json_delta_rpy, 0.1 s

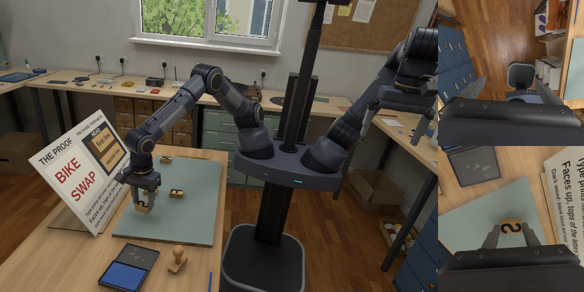R 558 -441 82, 0 0 -100, -9 -100 0, 49. L 444 220 414, 0 0 -100, 0 -100 0, 110. Base. Camera 1176 -52 667, -87 -21 -45, -28 96 8

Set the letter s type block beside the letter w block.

{"right": {"position": {"x": -20.1, "y": -10.1, "z": 2.6}, "rotation": {"roll": -0.1, "pitch": 0.0, "yaw": 0.9}, "grip": 0.42}, "left": {"position": {"x": -0.3, "y": 0.4, "z": 0.1}}}
